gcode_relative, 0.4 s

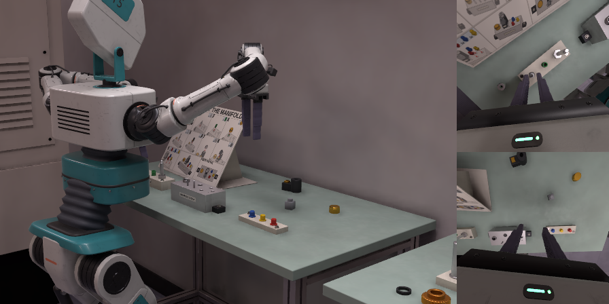R 401 -293 1064, 0 0 -100, -30 -95 0, 52. L 371 213 922, 10 -21 -97, -61 -78 10, 22. Base. Camera -1121 -1632 1462, 71 67 -22, 69 -73 0

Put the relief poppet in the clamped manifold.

T2 G91 G1 X2.4 Y-4.0 Z-14.4 A9.9 B4.5 C12.3 S21.6
